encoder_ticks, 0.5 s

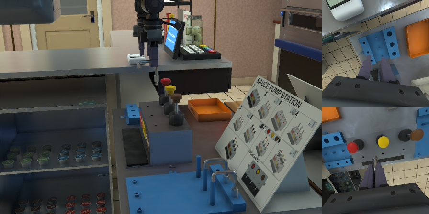R joints 101 3 -109 100 -71 8 7, 402 33 297, 0 0 -100, -2 -100 0, 9. L joints 113 65 -130 112 -69 2 14, 416 385 275, 0 0 -100, 86 -51 0, 26. Torso joints 579. Base. Camera 217 -1286 561, 15 94 -31, 99 -16 -2
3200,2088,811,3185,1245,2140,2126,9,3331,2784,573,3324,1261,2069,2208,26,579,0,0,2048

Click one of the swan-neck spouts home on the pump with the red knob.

3089,1944,761,3054,1290,2070,2145,6,3329,2783,573,3323,1263,2068,2208,26,580,0,0,2048
